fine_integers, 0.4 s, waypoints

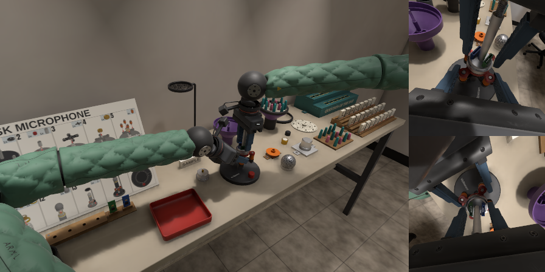R 706 -87 128, 0 0 -100, 100 9 0, 44. L 699 -63 89, 26 -78 -57, -95 -32 0, 66. Camera 104 273 587, 80 -28 -54, -31 -95 4
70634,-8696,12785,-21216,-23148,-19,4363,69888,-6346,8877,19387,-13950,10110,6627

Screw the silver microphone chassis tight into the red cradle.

70733,-8748,12777,-10041,-29737,22,4363,69869,-6350,8883,19376,-13974,10125,5642
